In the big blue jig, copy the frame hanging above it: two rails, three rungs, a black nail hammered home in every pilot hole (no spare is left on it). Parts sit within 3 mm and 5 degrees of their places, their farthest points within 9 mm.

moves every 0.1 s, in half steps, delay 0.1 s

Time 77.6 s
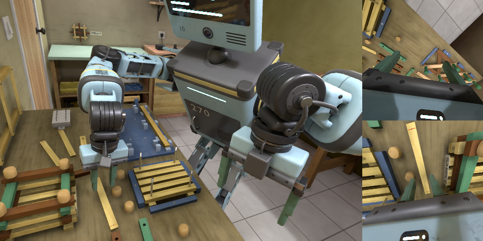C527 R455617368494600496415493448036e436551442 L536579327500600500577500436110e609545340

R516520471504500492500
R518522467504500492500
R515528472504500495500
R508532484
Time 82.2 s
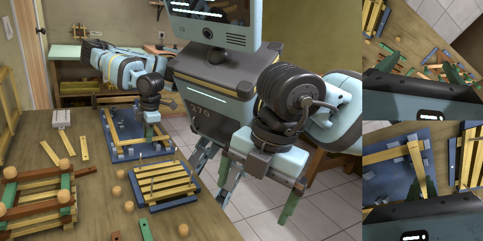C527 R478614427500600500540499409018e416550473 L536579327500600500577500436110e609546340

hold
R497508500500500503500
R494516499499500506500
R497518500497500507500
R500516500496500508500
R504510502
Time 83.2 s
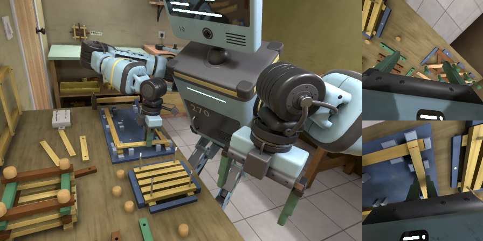C527 R478619427497600499541500409018e416552472 L536579327500600500577500436110e609546340

R501504502502500496500
hold
hold
hold
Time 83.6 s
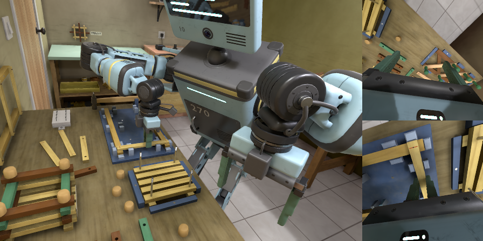C527 R478619427500600500540500408018e416553473 L536579327500600500577500436110e609546340

R500500500500500500520
hold
hold
hold
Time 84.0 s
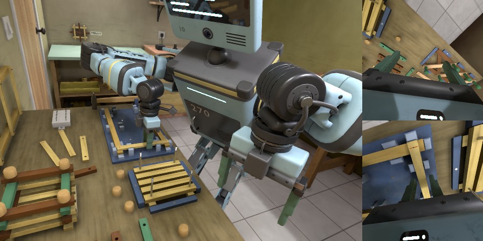C527 R478619427500600500540500408038e416553473 L536579327500600500577500436110e609546340

R500492500
R497478500
R483468497500508500500
R460466492500518500500e490480537
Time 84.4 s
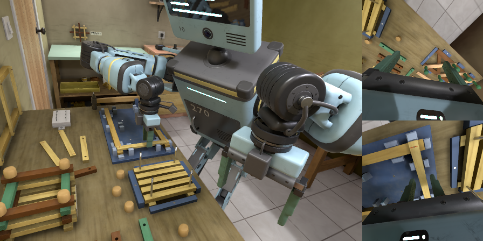C527 R476615427500600500538500408038e416551474 L536579327500600500577500436110e609546340

R437474488500526500500e486484549
R422488487500532500500
R415496485500536500500
R415500485500536500500
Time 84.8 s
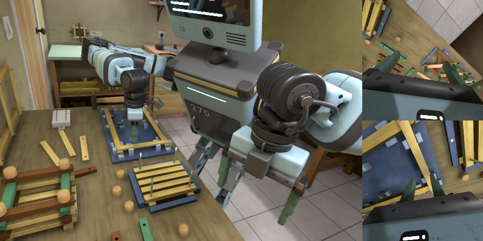C527 R461612424500600500516500401038e413550485 L536579327500600500577500436110e609545340

R412498484500536500500
R412498484500536500500
R415500485500536500500e498500521
R415500485501536502500
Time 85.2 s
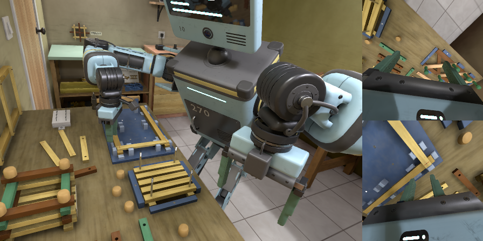C527 R442612420501600500489500401038e412552492 L536579327500600500577500436110e609546340

R415500485500536503500
R413504486498536501500
R413508486500536500500
R414508483500536500500
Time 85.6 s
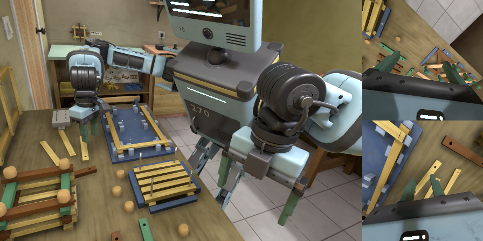C527 R423612417501600500463500407038e411553494 L536579327500600500577500436110e609546340

R416510482501536502500
R417510483501536502500e502500486
R421512485498534501500
R427512488498530501500
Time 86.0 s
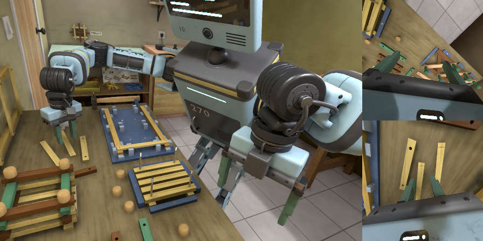C527 R405614413501600500439500420038e412554491 L536579327500600500577500436110e609545340

R443516489500524500500
R461514491501516502500
R477510495500510503500
hold
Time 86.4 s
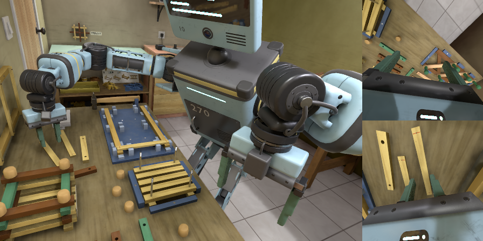C527 R396617412500600500429500429038e412556487 L536579327500600500577500436110e609545340

hold
hold
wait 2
R505512494
R510524486
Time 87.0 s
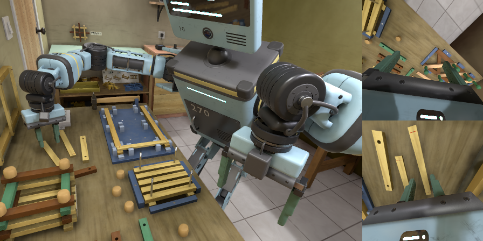C527 R396617412500600500429500430038e412556487 L536579327500600500577500436110e609545340

R511534485
R506536488
R504534495
R502528499
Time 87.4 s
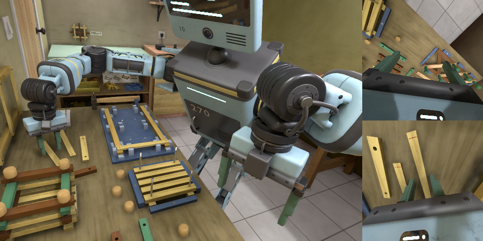C527 R398625409500600500429500429038e412560484 L536579327500600500577500436110e609545340

R500514500
hold
R500502500
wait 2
R500502500500498500462
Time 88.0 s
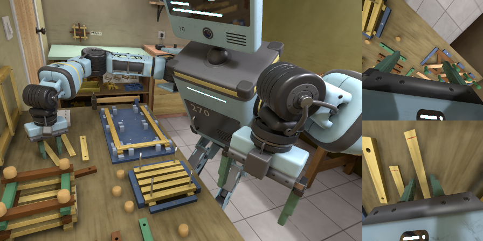C527 R398627409500600500429499430038e412561484 L536579327500600500577500436110e609545340

hold
hold
hold
hold
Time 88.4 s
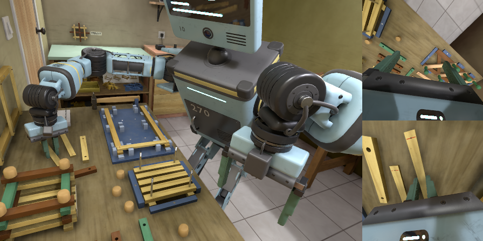C527 R398627409500600500430499429018e412561484 L536579327500600500577500436110e609545340

hold
R500492500
R500478500
R504456502500498500500
R511436509500490500500
R521438519500480500500e497466527
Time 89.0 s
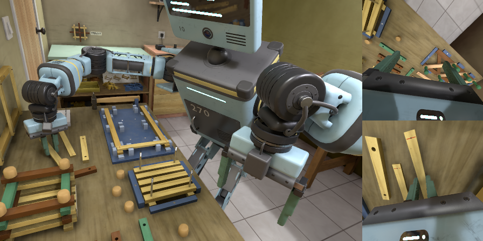C527 R399621409500600500431499428018e412557486 L536579327500600500577500436110e609545340

R532460531502470499500
R541480537502466499500
R542488539500464497500
R542490539499462498500
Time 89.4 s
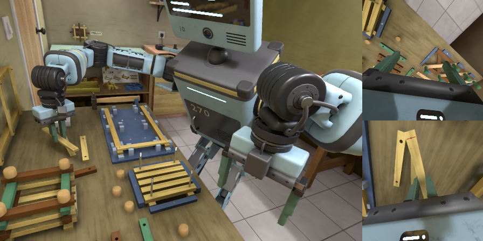C527 R406613416500600500449500414018e411554494 L536579327500600500577500436110e609545340

R542490539500462500500
R544490537500462500500
R543492536502464499500
R542496539502464499500
